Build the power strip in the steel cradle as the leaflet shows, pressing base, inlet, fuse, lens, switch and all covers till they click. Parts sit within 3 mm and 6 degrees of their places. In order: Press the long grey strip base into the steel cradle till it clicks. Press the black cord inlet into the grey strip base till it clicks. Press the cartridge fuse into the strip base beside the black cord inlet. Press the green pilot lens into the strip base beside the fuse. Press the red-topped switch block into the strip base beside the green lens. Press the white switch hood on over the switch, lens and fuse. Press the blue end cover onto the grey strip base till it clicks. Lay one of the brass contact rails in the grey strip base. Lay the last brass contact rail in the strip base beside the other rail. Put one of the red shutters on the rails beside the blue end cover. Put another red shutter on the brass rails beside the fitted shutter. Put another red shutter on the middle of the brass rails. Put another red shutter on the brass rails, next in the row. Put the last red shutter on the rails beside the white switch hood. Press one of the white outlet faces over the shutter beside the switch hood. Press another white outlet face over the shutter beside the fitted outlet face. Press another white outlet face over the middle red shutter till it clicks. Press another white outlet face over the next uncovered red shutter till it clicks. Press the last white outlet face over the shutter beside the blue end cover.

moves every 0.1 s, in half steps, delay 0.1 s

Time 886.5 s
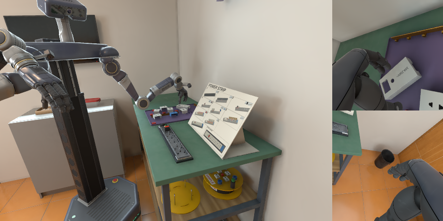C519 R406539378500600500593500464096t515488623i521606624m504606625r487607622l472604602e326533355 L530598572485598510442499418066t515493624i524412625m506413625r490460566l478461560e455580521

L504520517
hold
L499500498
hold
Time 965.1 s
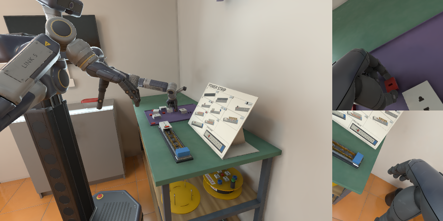C519 R460539374500600500599500517096t515488623i521606624m504606625r487607622l472604602e402533313 L514609561520598505526500403011t515472624i515435625m506456570r490460562l479460556e436546551

L498442477502508499500t500493498i501508498m500500497r500500497l500500498e499474513
L497464482500506500500m500500497r500500497l500500498
L498486494m500500497l500499498
Lt501492498i502509498m500500497r500499498l500499498
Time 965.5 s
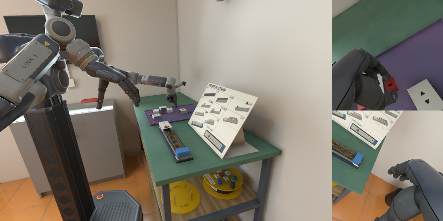C519 R459539374500600500599500517096t515488623i521606624m504606625r487607622l472604602e402533313 L514601558520598504522500402011t515472624i515435625m506456566r490460559l479460554e435542553

L498500501t501491498m500500497r500499498l500499498
Lm500499498l500499498
Lm500499498r499499498
hold
Lt501490498i501510497r499499499
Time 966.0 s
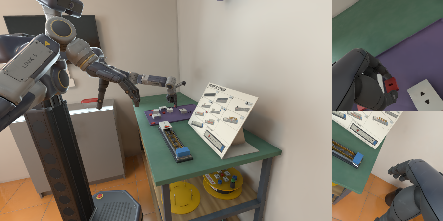C519 R459539374500600500599500517096t515488623i521606624m504606625r487607622l472604602e402533313 L514601558520598504522500402011t515471624i516435625m506455563r490458556l478458551e435542553

Lr500499499
hold
hold
L496480471502510499500t501489497i501510497r500499500
